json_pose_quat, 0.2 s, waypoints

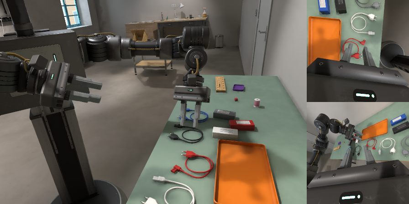R 511 146 1162, 16 90 -40, 80 -35 -49, 34. L 546 412 994, 33 -37 -87, -80 -60 -5, 32. Camera 1034 64 1355, -82 38 -42, 45 89 -8
{"right": {"position": [0.511, 0.146, 1.162], "rotation": [0.455, -0.764, -0.342, -0.305], "gripper": 0.034}, "left": {"position": [0.546, 0.412, 0.994], "rotation": [0.092, 0.863, -0.437, 0.237], "gripper": 0.032}}

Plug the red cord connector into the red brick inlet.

{"right": {"position": [0.516, 0.174, 1.171], "rotation": [0.455, -0.790, -0.281, -0.299]}, "left": {"position": [0.546, 0.391, 0.971], "rotation": [0.072, 0.854, -0.485, 0.175]}}
